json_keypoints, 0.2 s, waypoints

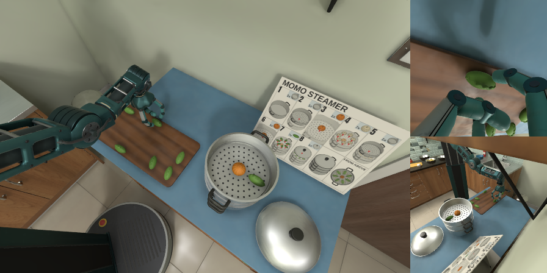R 450 357 44, 12 -26 -96, 42 -86 29, 45, tips 0 30 107, 27 16 152, -27 16 152. Base. Camera 437 -174 739, 23 44 -87, 90 -44 1
{"arm": {"points": [435.1, 389.0, 158.5, 436.4, 385.5, 34.2, 463.7, 329.4, 53.2], "thumb": [0.0, 30.0, 106.6], "index": [27.1, 15.6, 152.4], "middle": [-27.3, 15.7, 152.1]}, "base": [0.0, 0.0, 0.000]}

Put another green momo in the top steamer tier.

{"arm": {"points": [435.6, 389.0, 142.4, 437.3, 385.9, 18.1, 465.0, 329.8, 37.1], "thumb": [0.0, 29.9, 105.8], "index": [27.0, 15.6, 152.5], "middle": [-27.3, 15.6, 152.1]}, "base": [0.3, 0.0, 0.000]}
